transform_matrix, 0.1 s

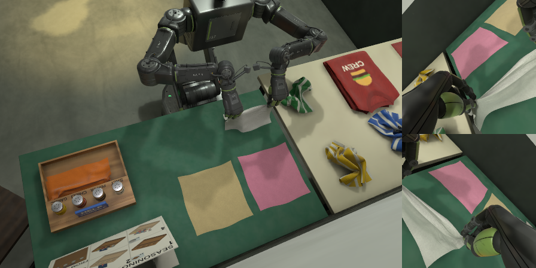R 503 -123 115, -2 -1 -100, 99 13 -2, 0, tips 17 49 121, 24 56 126, 5 38 120, -10 43 56, -22 41 51. L 502 71 114, -1 0 -100, -99 13 1, 0, tips 18 -49 124, 24 -61 125, 4 -42 122, -10 -43 56, -22 -42 51. Base. Camera 998 -609 1216, -37 26 -89, 38 92 11
right matrix: -0.127 0.992 -0.022 0.503 0.992 0.126 -0.009 -0.123 -0.006 -0.023 -1.000 0.115; gripper: 0.000; thumb: 0.017 0.049 0.121; index: 0.024 0.056 0.126; middle: 0.005 0.038 0.120; ring: -0.010 0.043 0.056; little: -0.022 0.041 0.051
left matrix: -0.127 -0.992 -0.010 0.502 -0.992 0.127 0.005 0.071 -0.004 0.010 -1.000 0.114; gripper: 0.000; thumb: 0.018 -0.049 0.124; index: 0.024 -0.061 0.125; middle: 0.004 -0.042 0.122; ring: -0.010 -0.043 0.056; little: -0.022 -0.042 0.051
base: 0.000 0.000 0.000

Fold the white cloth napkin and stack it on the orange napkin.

right matrix: -0.127 0.992 -0.023 0.503 0.992 0.127 -0.008 -0.123 -0.005 -0.024 -1.000 0.137; thumb: 0.017 0.056 0.118; index: 0.021 0.045 0.122; little: -0.021 0.041 0.052
left matrix: -0.127 -0.992 -0.011 0.503 -0.992 0.127 0.006 0.072 -0.005 0.012 -1.000 0.136; gripper: 0.001; thumb: 0.017 -0.067 0.116; index: 0.023 -0.053 0.123; middle: 0.005 -0.039 0.121; ring: -0.010 -0.044 0.056; little: -0.021 -0.041 0.051
